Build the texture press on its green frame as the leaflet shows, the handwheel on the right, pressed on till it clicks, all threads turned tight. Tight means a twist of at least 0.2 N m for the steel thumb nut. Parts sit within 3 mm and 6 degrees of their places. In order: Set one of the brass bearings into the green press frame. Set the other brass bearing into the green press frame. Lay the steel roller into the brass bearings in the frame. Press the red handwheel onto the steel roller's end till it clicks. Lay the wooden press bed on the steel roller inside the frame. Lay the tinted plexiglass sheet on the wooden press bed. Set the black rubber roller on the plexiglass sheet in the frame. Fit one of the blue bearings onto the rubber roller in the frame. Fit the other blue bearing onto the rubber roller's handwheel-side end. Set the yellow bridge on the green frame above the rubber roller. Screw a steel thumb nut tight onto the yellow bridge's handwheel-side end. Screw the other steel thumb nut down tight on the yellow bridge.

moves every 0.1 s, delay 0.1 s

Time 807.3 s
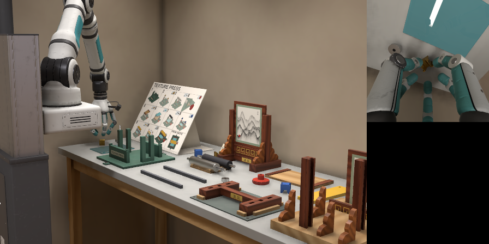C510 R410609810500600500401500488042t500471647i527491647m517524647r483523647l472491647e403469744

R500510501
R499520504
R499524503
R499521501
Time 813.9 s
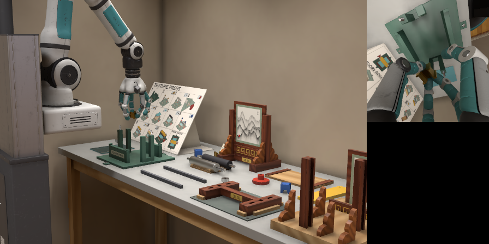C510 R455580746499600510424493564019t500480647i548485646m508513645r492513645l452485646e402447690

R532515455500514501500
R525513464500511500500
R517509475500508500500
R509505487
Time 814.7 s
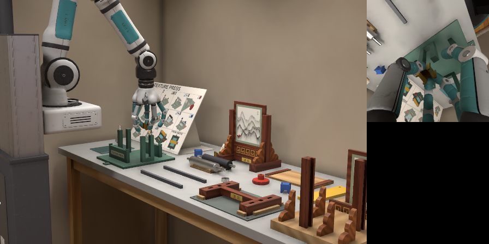C510 R467587727500599511439491579019t500480647i548485646m508513645r492513645l452485646e409447690

hold
R501500500
hold
hold
hold
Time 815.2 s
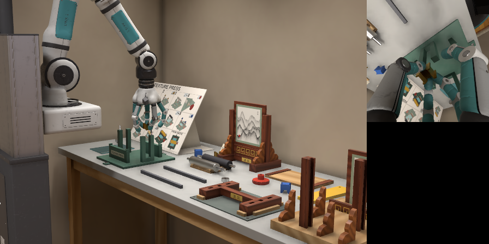C510 R468587728500599511439491579019t500480647i548485646m508513645r492513645l452485646e409447691

R499505500500502498500
R498511500
R497512499500501498500
R499509499
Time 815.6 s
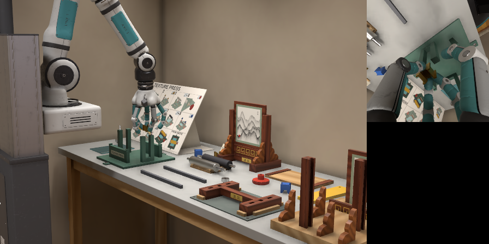C510 R467590728502599511440493580019t500480647i548485646m508513645r492513645l452485646e411448692

R500506499
R500504499
R500503499
R499502499
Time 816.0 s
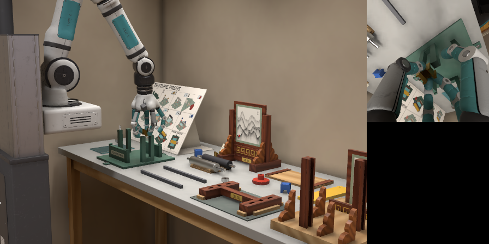C510 R467593728503599511440493580019t500480647i548485646m508513645r492513645l452485646e413448693

hold
R498500500
R497500501496500500500
R498500501491500500500
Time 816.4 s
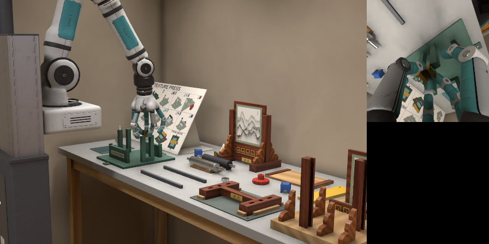C510 R467594728503599511440493580019t500480647i548485646m508513645r492513645l452485646e413448693

R499501502489500499500
R499502502490500499500
R500503500494500499500
R500504499
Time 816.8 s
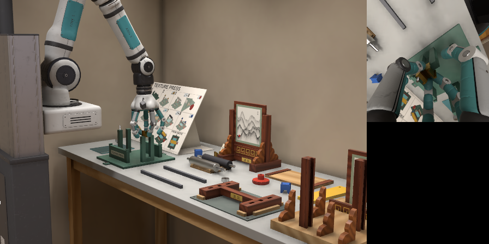C510 R467595729504600495440506580019t500480647i548485646m508513644r492513645l452485646e416449698

R500502499
hold
hold
R500513499
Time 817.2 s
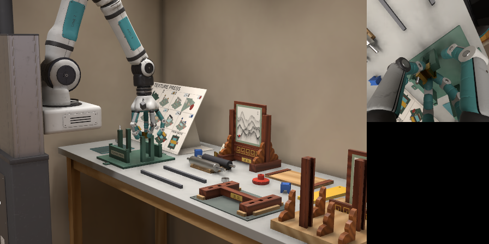C510 R467596729504600495440507580019t500480647i548485646m508513644r492513645l452485646e416450698

R500528499
R500537499
R500538499
R500529499500500500500
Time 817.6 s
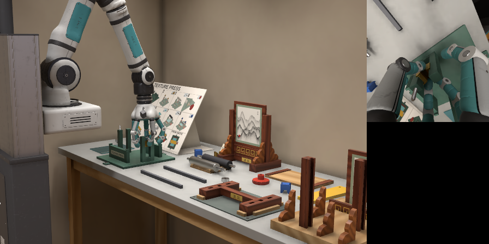C510 R467606729504600495440507580019t500480647i548485646m508513644r492513645l452485646e425453704

R500518499
R499507499
R499501499
hold
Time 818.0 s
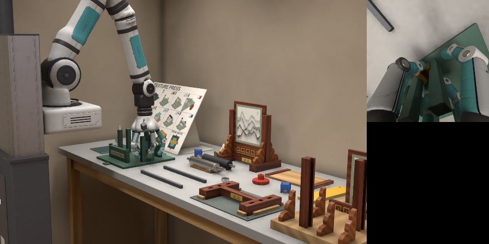C510 R467615729504600495440507580019t500480647i548485646m508513644r492513645l452485646e433458710

R500500499
Rt500500498i511496499m504506500r496506500l489496499
Rt500490498
Rt500491497i510497499m504506500r496505500l490496499
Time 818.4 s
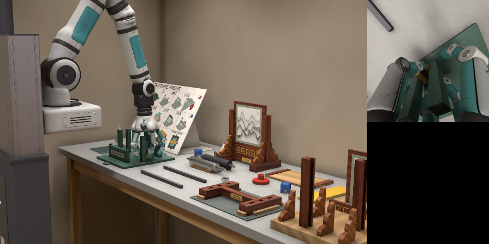C510 R467615729504600495440507580020t500479646i550484646m509514644r491514645l450484646e433458710

Rt500489498m504505499r495505499
Rt500496502i502499501m506507501r494507501l498499501
Rt500501503m504504502r496505502
Rr498502502
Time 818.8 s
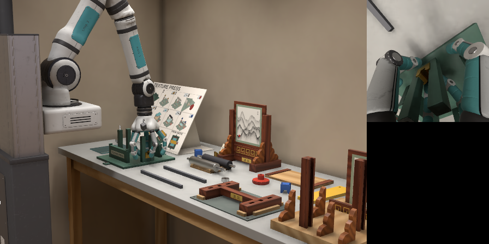C510 R467615729504600495440507580040t500468644i560481645m514521644r486521644l440481645e433458710

hold
Rm500499501
Rt500501500
hold
Rr500500501
hold
R500498499t500501500i497501500r500499500l503501500
